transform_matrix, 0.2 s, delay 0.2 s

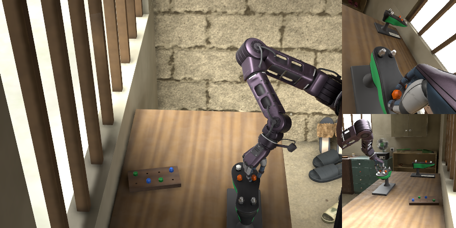R 441 -118 168, -1 0 -100, 100 -7 -1, 13, tips 13 21 104, 13 57 105, 6 36 61, -8 34 54, -18 33 48. Base. Camera 1427 904 1451, -44 -68 -59, -83 56 -3
matrix: 0.068 0.998 -0.012 0.441 0.998 -0.068 0.003 -0.118 0.002 -0.013 -1.000 0.168; gripper: 0.013; thumb: 0.013 0.021 0.104; index: 0.013 0.057 0.105; middle: 0.006 0.036 0.061; ring: -0.008 0.034 0.054; little: -0.018 0.033 0.048
base: 0.000 0.000 0.000

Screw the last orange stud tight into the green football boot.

matrix: -0.638 0.770 -0.005 0.441 0.770 0.638 -0.001 -0.120 0.003 -0.004 -1.000 0.168; gripper: 0.012; thumb: 0.014 0.021 0.105; middle: 0.006 0.036 0.062; ring: -0.008 0.034 0.055; little: -0.017 0.033 0.050
